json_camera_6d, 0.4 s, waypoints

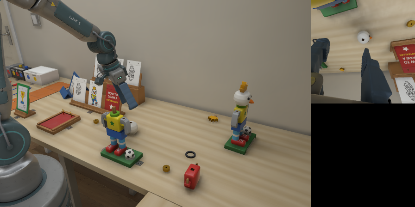R -122 -14 999, 27 81 53, -48 -37 80, 80. Camera 1329, -3 -90 -43
{"arm": {"position": [-0.122, -0.014, 0.999], "rotation": [-0.837, 0.467, -0.284, -0.475, -0.365, 0.800], "gripper": 0.080}}

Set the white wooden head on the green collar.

{"arm": {"position": [-0.114, 0.001, 1.039], "rotation": [-0.963, 0.258, 0.082, -0.045, -0.452, 0.891], "gripper": 0.080}}
